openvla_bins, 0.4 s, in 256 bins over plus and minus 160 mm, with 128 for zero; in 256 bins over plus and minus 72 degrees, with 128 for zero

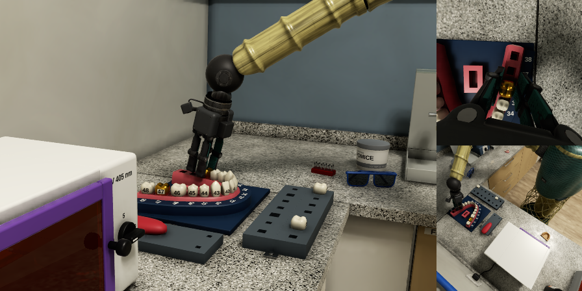R -39 47 1161, -23 90 37, 60 -17 78, 30. Base. Camera 380, 2 -97 -23

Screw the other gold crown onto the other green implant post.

129 129 128 128 128 128 91 128 128 128
